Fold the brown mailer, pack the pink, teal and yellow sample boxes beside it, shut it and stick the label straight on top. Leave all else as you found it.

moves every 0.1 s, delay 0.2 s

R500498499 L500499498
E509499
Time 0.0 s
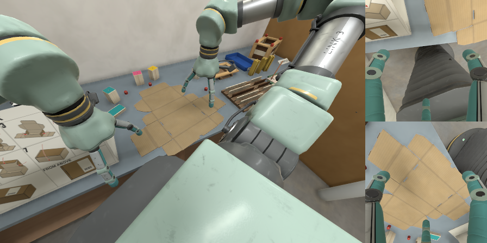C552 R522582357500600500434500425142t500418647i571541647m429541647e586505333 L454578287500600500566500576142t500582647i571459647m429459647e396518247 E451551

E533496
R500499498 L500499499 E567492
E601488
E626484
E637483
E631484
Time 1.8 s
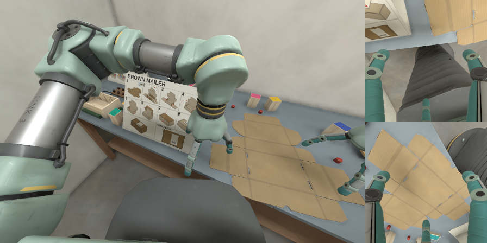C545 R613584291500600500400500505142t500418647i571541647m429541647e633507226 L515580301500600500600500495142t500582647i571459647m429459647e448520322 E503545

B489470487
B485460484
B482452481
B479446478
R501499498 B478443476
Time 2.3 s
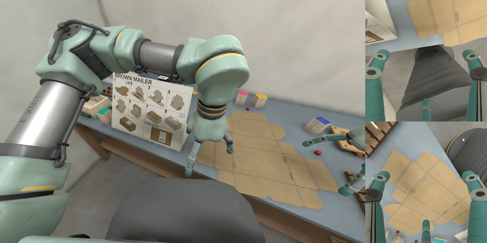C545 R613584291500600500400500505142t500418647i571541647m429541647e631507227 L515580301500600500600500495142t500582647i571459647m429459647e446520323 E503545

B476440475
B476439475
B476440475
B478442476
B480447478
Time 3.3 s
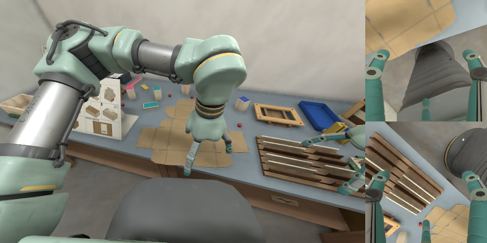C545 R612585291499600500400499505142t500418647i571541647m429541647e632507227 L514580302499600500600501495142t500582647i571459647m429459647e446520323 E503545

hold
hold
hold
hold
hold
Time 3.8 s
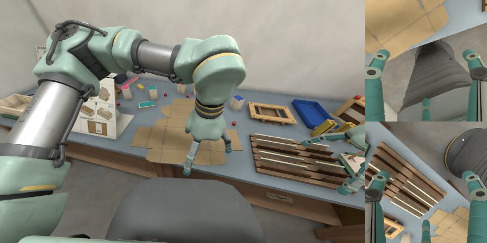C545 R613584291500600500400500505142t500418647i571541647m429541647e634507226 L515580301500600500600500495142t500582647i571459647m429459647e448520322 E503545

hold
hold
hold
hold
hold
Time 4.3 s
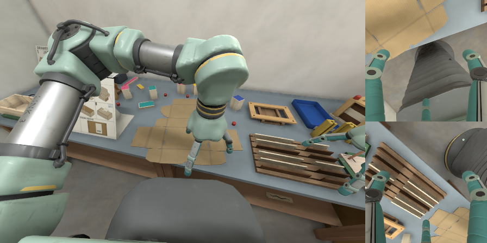C545 R612584291500600500400500505142t500418647i571541647m429541647e633507226 L515580301500600500600500495142t500582647i571459647m429459647e448520323 E503545

hold
hold
R499502499e500504502 L499502499e500504500
R499509499e500511502 L499509499e500511500
R499518499e501520502 L498519499e500520500
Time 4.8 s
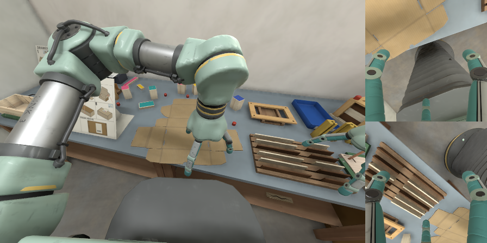C545 R613584291500600500400500505142t500418647i571541647m429541647e633507226 L515580301500600500600500495142t500582647i571459647m429459647e448520323 E503545

R499525499e501526503 L499526499e501526501
R499527499e501528503 L499528499e501529501
R499524499e500526502 L499524499e500527500
R499516499e499520501 L499516499e500519499
hold
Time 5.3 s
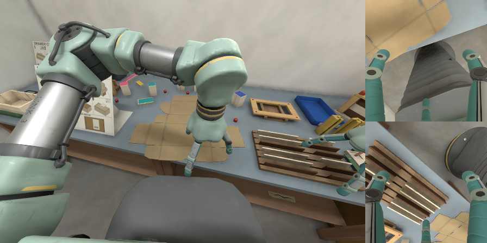C545 R613585291500600500400500505142t500418647i571541647m429541647e633508226 L515581301500600500600500495142t500582647i571459647m429459647e448521323 E503545

hold
hold
hold
hold
hold
R499499498
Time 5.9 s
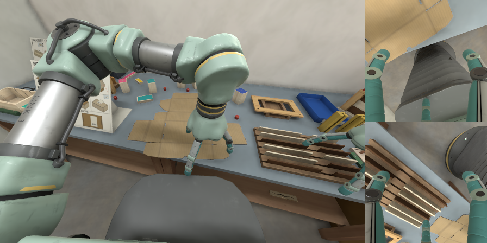C545 R613584291500600500400500505142t500418647i571541647m429541647e633507226 L515579301500600500600500495142t500582647i571459647m429459647e448520322 E503545

R498500496499500502500
R497502494499500504500
R496505492498499507500e509515497
R495508490497498510500e512521494
R492510488496497514500e514528495
R489513486495496517500e514531495
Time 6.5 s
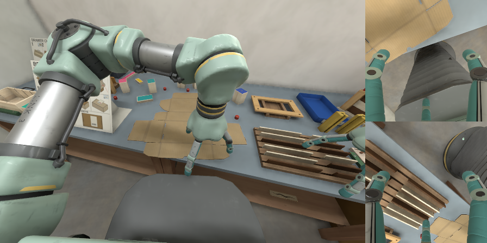C545 R612586289494600498400494505142t500418647i571541647m429541647e635511224 L515580301500600500600500495142t500582647i571459647m429459647e448520323 E503545

R485514486495494520500e515536496
R480514486495492523500e515540498
R475513487496490526500e515547502
R469511489496487529500e515551506
R464509492497484532500e514555513
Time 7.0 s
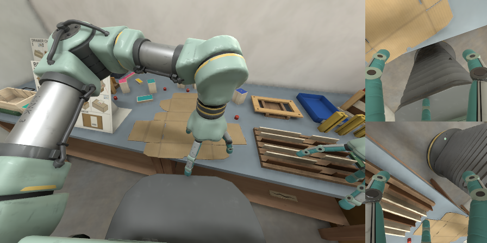C545 R605592284467594490406467498142t500418647i571541647m429541647e641526222 L515580301500600500600500495142t500582647i571459647m429459647e448520323 E503545

R461505496498481534500e512557520
R460502501500479534500e510558528
R462499508503478532500
R465500518507479528500
R469503528510480522500e497544551
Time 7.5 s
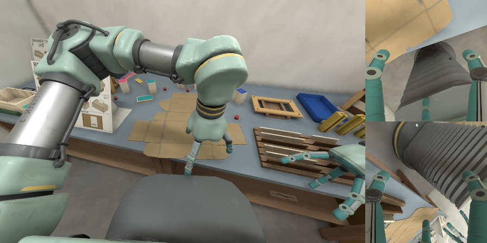C545 R588594282430566472439425476142t500418647i571541647m429541647e646549230 L515580302500600500600500495142t500582647i571459647m429459647e448520323 E503545

R471506537513481515500e492537558
R471506543515481510500e488526563
R470504546516481506500e483519567
R469503551518481502500e479508569
R470504559521481498500t500483494e474499572
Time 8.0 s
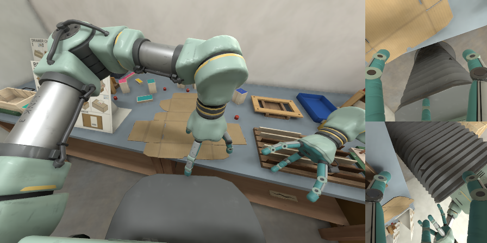C545 R576596294425553460467418453140t500429650i571541647m429541647e642564253 L515580302500600500600500495142t500582647i571459647m429459647e448520323 E503545

R470504560519480495500t500480493e470490572
R471497552518481492500t500496498e469480563
R473491545519482489500e467472558
R476486542519483487500t500502501e466465553
R479484542519484485500e463460548
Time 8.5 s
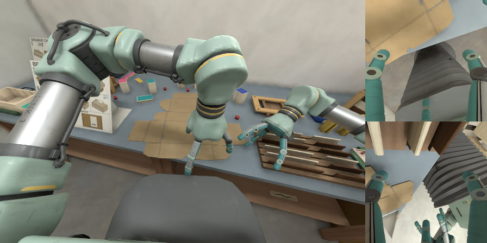C545 R564597316440567457481435426142t500416646i571541647m429541647e631559281 L515580301500600499600500495142t500582647i571459647m429459647e448520321 E503545

R481481542518486484500t500501501e463457541
R484479540517487483500e463456534
R487476537516489483500e463457529
R490474533515490484500e465457522
R492473529514491485500e467459517
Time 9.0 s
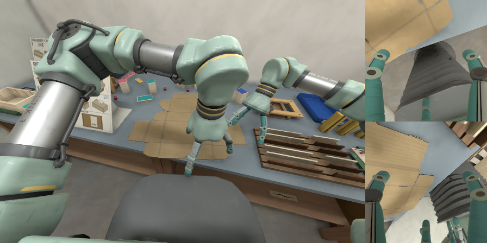C545 R557589336469589468488463408142t500418647i571541647m429541647e616541298 L515580301500600500600500495142t500582647i571459647m429459647e449520322 E503545

R494473525513492486500e469462513
R496475521511494487500e472467510
R497477518509495488500
R498480514508496490500
R498484510506497492500
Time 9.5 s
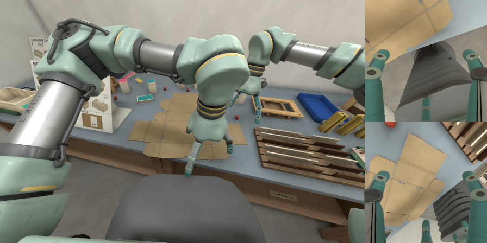C545 R555579348491598482493481402142t500418647i571541647m429541647e604525303 L515580301500600500600500495142t500582647i571459647m429459647e449520322 E503545

R499488506505498495500
R499493503
R499496501
hold
hold
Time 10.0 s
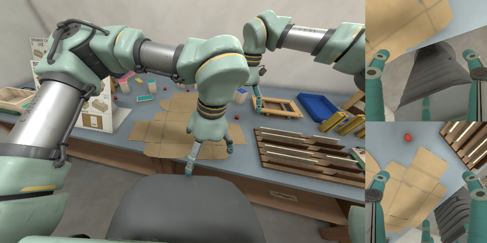C545 R555575352499599488495488401142t500418647i571541647m429541647e600521304 L515580301500600500600500495142t500582647i571459647m429459647e449520322 E503545

hold
hold
R498498498
R498497497
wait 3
R499499499
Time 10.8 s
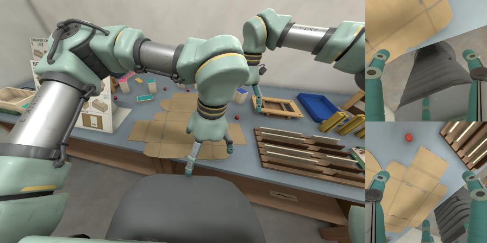C545 R555574351499599488495488401142t500418647i571541647m429541647e600520303 L515580301500600500600500495142t500582647i571459647m429459647e449520322 E503545

hold
R499508497t500508500i494496500m506496500 L491499504500495500500t500492500i493504500m507504500
R499525492t500512500i490494500m510494500 L475501515499484501500t500488500i489506500m511506500
R499543490500500499500t500511500i490494500m510494500 L460502526499474502500t500489500i490506500m510506500
R498553494t500508499i491495499m509495499 L451504533498468502500t500491500i491505500m509505500
R498557501t500506500i491495500m509495500 L450504535498466502500t500494500i490506500m510506500
R499557506t500505500i490495500m510495500 L451504535498465502500t500495500i490506500m510506500
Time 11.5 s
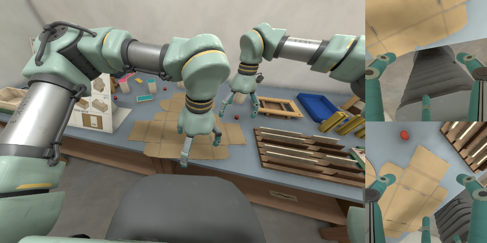C545 R555589349500599488495488401118t500432647i558533647m442533647e603527304 L503581310498600498597502524118t500567647i558467647m442467647e437521322 E503545

R500548507t500506500i490494500m510494500 L452503535498465502500t500495500i491505500m509505500
R500530504t500507500i490494500m510494500 L454503535499466503500t500493500i490506500m510506500
Rt500508500i490494500m510494500 L455503536499466503500t500492500i490506500m510506500
Rt500508500i490494500m510494500 L456503537499466503500t500492500i490506500m510506500
Rt500508500i496498500m504498500 L457503539498466502500t500492500i496502500m504502500
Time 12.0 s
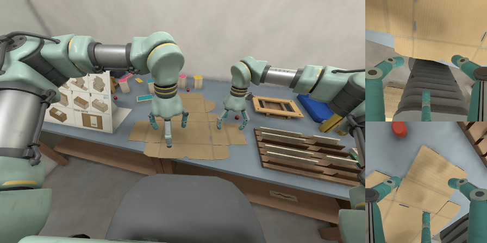C545 R555605351500599488495488401092t500441647i545526647m456526647e603538307 L485583324497600494576506565091t500559647i544475647m456475647e417525318 E503545

Rt500508500i496498500m504498500 L457504540498466502500t500491500i496502500m504502500
Rt500509500i497498500m503498500 L458504541499466503500t500491500i497502500m503502500
Rt500505500i499500500m501500500 L459504541499466503500t500499500i498501500m502501500
Rt500508499i488493498m512493498 L462510541499468503500t500492498i487508497m513508497
Rt500502500i498499500m502499500 L466521540499472502500t500497500i499501500m501501500
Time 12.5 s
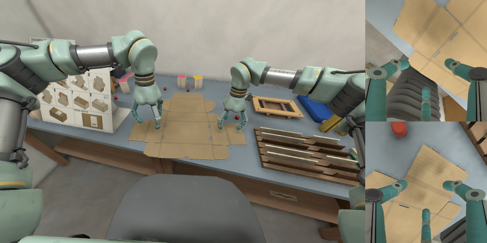C545 R555605351500599488495488401073t500454647i538522647m462522647e604538307 L467585341498599490534510593073t500547647i538478647m462478647e406528314 E503545

Rt500508499i491495498m509495498 L474537535499478502500t500495500
Rt500501500i504502500m496502500 L485552527500487501500i505497501m495497501
L494552517
Ri505503501m495503501 L499534508
L500514502
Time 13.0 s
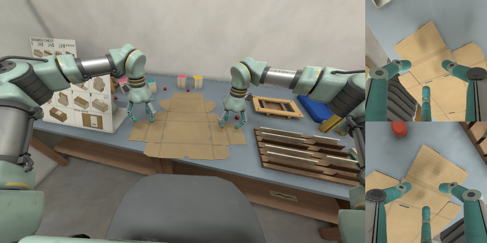C545 R555604351500599488495488401063t500459646i534519646m466519646e604538307 L457601355499599487505513599067t500542647i536479647m464479647e404538316 E503545

hold
hold
hold
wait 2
R501499500 L500497498
hold
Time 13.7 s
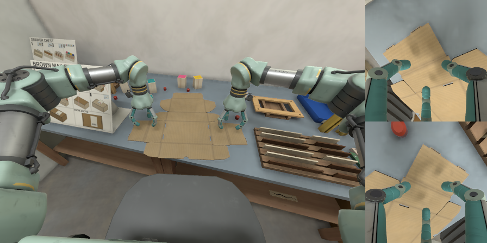C545 R555604351500599488495488401067t500458646i536521647m464521647e604538307 L457605356499599488505512599068t500542647i536479647m464479647e404541317 E503545

hold
hold
hold
R500504505 L501504506500499500500
R500510511 L502510512
R501516514 L502517515
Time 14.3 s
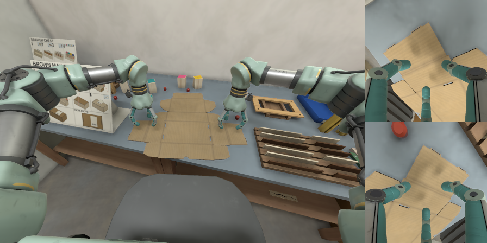C545 R555605352500599488495488401067t500458646i536521647m464521647e603538307 L457604356499599488505512599068t500542647i536479647m464479647e404541317 E503545

R501518512 L502519513
R501517507 L501518507
R500513502 L501514502
R500508499 L500508499
hold
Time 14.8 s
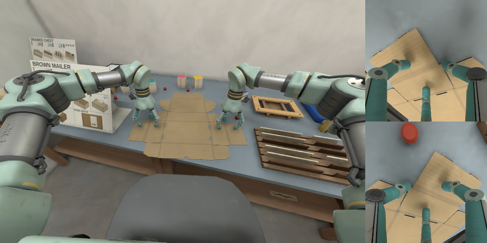C545 R556612357500599488495488401067t500459646i536521647m464521647e601543310 L458612361499599489504511599067t500541646i536479647m464479647e408545319 E503545

L500503498499500500500t500501500
hold
Rt500499501
Lt500501501
R500502495t500498501 L500501495
R499501493 L499500493
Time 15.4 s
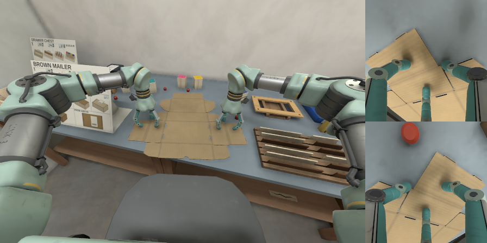C545 R556612357500599490495490401067t500459646i536521647m464521647e601543310 L458612362500599489504511599067t500541646i536479647m464479647e407546319 E503545

R499501493t500498501 L499500493t500501501
R499501494
hold
Lt500498500
Rt500503500 Lt500497500
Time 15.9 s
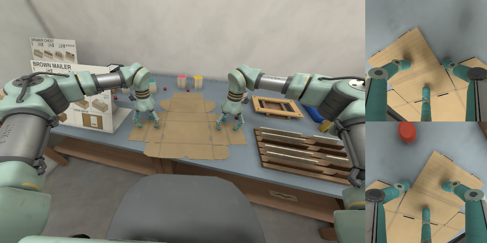C545 R556612356500599490495490401069t500455647i536521647m464521647e602543309 L457612360500599489504511599069t500544647i536479647m464479647e406545319 E503545

B499501499
Rt500504500 Lt500496500 B493505494
B481512483
Rt500505500 Lt500496500 B468521472
R499501492498500500500 B458528463
R499501493t500505500 B453532460
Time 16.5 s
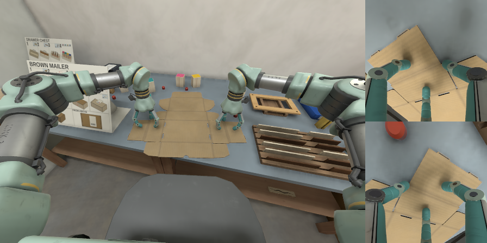C546 R555612355500600490495490401068t500457647i536521647m464521647e602542311 L457612359499599489504511599068t500542647i536479647m464479647e405545318 E503545

Lt500498499 B454531461
B460527466
Lt500501500 B471520474
Rt500500499 Lt500502500 B485511486
Rt500499499 Lt500502501
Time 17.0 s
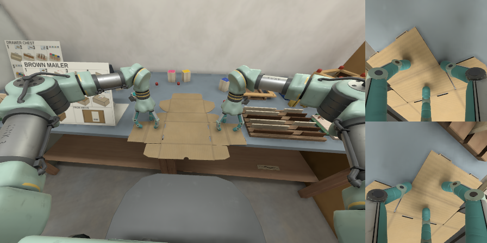C545 R556612356500599489495489401066t500460647i536521647m464521647e603544312 L458612361500599488504512599067t500540646i536479647m464479647e408546321 E503545

Lt500502500
Rt500497501
Rt500494502 Lt500506501
Rt500492502
Rt500492502 Lt500506501
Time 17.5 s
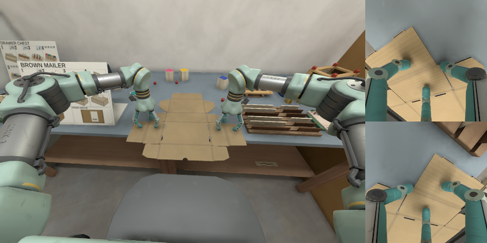C545 R555612356499599489496489401065t500462646i536521647m464521647e601543309 L457612360499599488504512599066t500540646i536479647m464479647e407545319 E503545

Rt500493501 Lt500506501
Rt500493501
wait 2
R500500497500500500500t500494501 L500500500t500505501
R500501495t500494501 L500501501
Rt500494501
R500500497 L500500500t500505501
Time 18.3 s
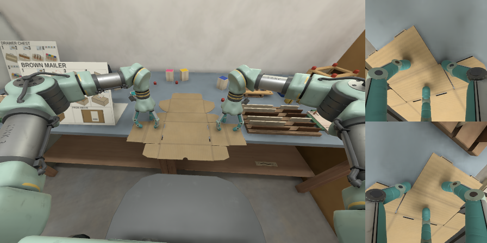C545 R555612355499599489495489401068t500457647i536521647m464521647e602543309 L457612360500599488504512599068t500542646i536479647m464479647e407545319 E503545

R500492502 L500492503
R497484504t500498501 L501483507499498499500
R480481497502500500500t500501500 L503482509497487496500t500502501
R459484485506501500500t500504499 L506486508494474492500t500497500
R443488476508501499500t500504499 L507492507492464489500t500496499
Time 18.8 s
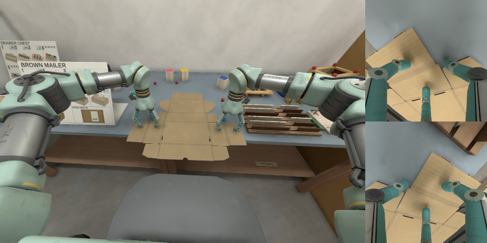C545 R555609355499599489495489401071t500453647i536521647m464521647e601541309 L458609362500599488503512599071t500546647i536479647m464479647e408543319 E503545

R438492474508501499500 L506494508491460487500
R437496475506501500500 L506494511491459487500t500498499
R437502476504501500500t500501500 L505495512490459487500
R437506478 L505495513490460487500
R441508480 L504495514490460487500
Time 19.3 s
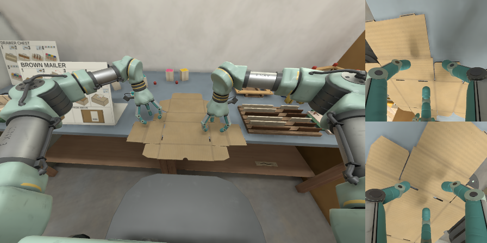C545 R532606347500600499494499400068t500457647i536521647m464521647e591540314 L461606366525595482456527586068t500542646i536479647m464479647e406550318 E503545

R458506486 L502495515491460487500
L501495515491459488500
R495500497 L500495515491459488500
L499494515490459488500
L497495515490460487500
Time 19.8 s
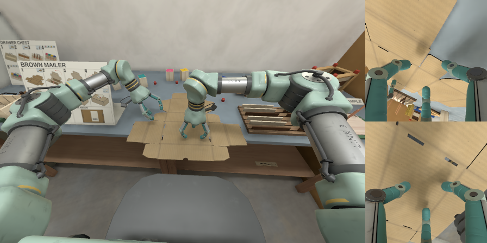C545 R513608341501600500493500400068t500458647i536521647m464521647e579542319 L463604374552585494422550537068t500542646i536479647m464479647e400559315 E503545

L496496516490460487500
L494497515491459487500
L494496514491461488500
L495496509494472491500
L498497504
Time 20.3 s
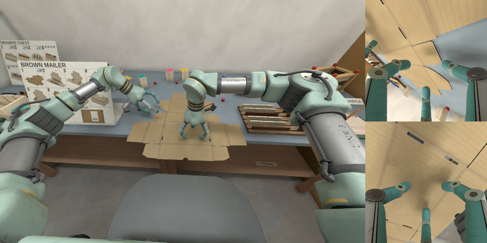C545 R513608341500600500493500400068t500458647i536521647m464521647e579542319 L461603381564575518427566482068t500542646i536479647m464479647e392567308 E503545

hold
hold
hold
hold
hold
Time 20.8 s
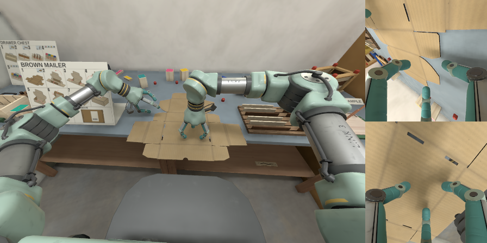C545 R513608341500600500494500400068t500458647i536521647m464521647e579542319 L461602383564573524433569471068t500542646i536479647m464479647e390568307 E503545

hold
hold
R501498499
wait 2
R500505499 L503501497500499500500
R499511499 L504504495
R499513499 L505506494500498500500
R500511499501500500500 L505506495
R501505498507500500500 L504504496
R501502496513500500500
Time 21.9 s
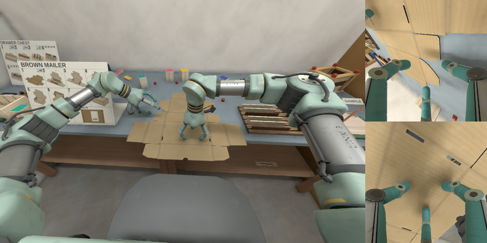C545 R512612341500600500494500400068t500458647i536521647m464521647e579545319 L462604382564573525434569470068t500542646i536479647m464479647e390570306 E503545

R501502495517500499500
R501502495518500499500 L504499499
R501502497513500499500m499500501 L519499499
R501501499506500500500 L533499498
R502498502496499500500 L532498498
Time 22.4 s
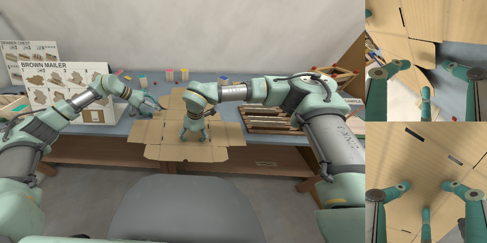C545 R512612340501598519494519402067t500458647i536521646m464521646e580543319 L463605382564573525434569470068t500542646i536479647m464479647e390571307 E503545

R502495505489499500500 L520498498
R501492507484498501500i501500501 L507498499
R500490512483498501500m499500500
R501490531487498501500
R503493550i499500500
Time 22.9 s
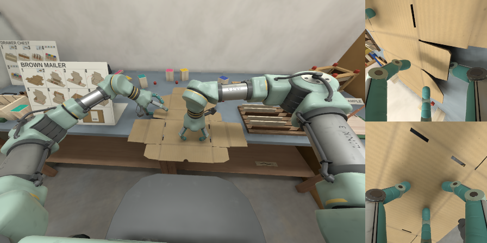C545 R512611342501600509495509400069t500458647i537521647m463521647e579543319 L472605381564573525434569470068t500542646i536479647m464479647e394571309 E503545

R503501545
R502508526m501500499
R501514507
R501514500m501500500 L501498498t500499501
R501511499
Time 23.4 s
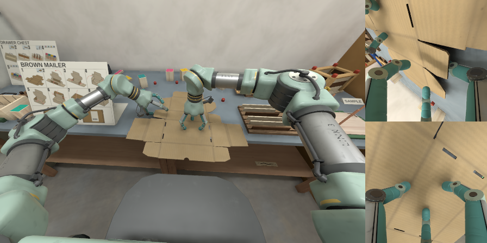C545 R513611356500600499497499400068t500458647i536521647m463522646e573544320 L472605381564573525434569470068t500542646i536479647m464479647e394571309 E503545

R501508499
Lt500499500
Ri500499500
Lt500499499
Rm500499501
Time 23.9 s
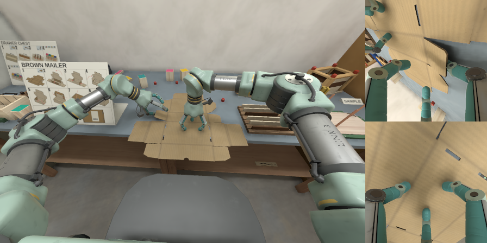C545 R513612357500600500497500400068t500458646i536522646m464522646e573544321 L472605381564573525434569470068t500542647i536479647m464479647e394571310 E503545

Ri500499501
Rm499498501
L501499500
hold
hold
Rt500499501i500498502
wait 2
Rm499498501 L511487498500509499500
L521477495500518497500
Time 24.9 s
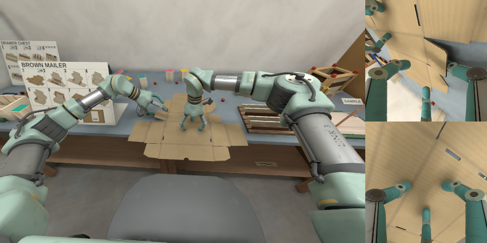C545 R513612357500600500497500400068t500458647i536521647m464521646e573544321 L472605382564573525434569470068t500542647i536479647m464479647e394571310 E503545

L532471494501526495500
L537475493501528495500
L541485493501525495500
L542496494500519496500
Rm498498501 L540511495500511498500
